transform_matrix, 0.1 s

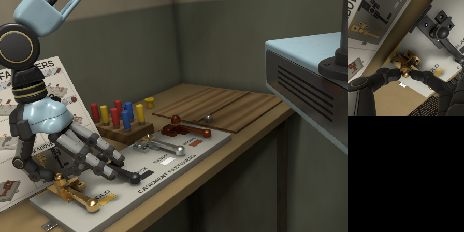R 252 646 60, -1 -7 -100, -14 -99 7, 19, tips 0 -23 158, 30 124 157, 0 20 160, -30 122 159. Base. Camera -372 404 401, 94 -1 -35, -6 -99 -11
matrix: 0.990 -0.138 -0.013 0.252 -0.138 -0.988 -0.070 0.646 -0.004 0.071 -0.997 0.060; gripper: 0.019; thumb: 0.000 -0.023 0.158; index: 0.030 0.124 0.157; middle: 0.000 0.020 0.160; ring: -0.030 0.122 0.159
base: 0.000 0.000 0.000

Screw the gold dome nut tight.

matrix: 0.831 -0.555 -0.034 0.250 -0.556 -0.829 -0.060 0.646 0.005 0.069 -0.998 0.059; gripper: 0.004; thumb: 0.000 -0.018 0.156; index: 0.030 0.119 0.162; middle: 0.000 0.012 0.156; ring: -0.030 0.120 0.161
